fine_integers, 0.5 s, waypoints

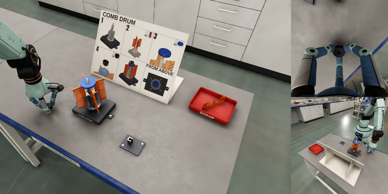R 379 323 26, 0 0 -100, -100 -2 0, 25, tips 0 -21 145, 17 10 145, -18 10 146. Base. Camera 163 -342 704, 55 41 -73, 60 -80 1
37929,32265,2640,22467,-21955,54,2513,0,-2146,14530,1748,972,14530,-1755,1006,14551,0,0,0

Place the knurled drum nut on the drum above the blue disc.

37937,32251,12634,22500,-21941,84,1022,0,-1117,14072,312,181,13783,-278,141,13788,-4,-3,0
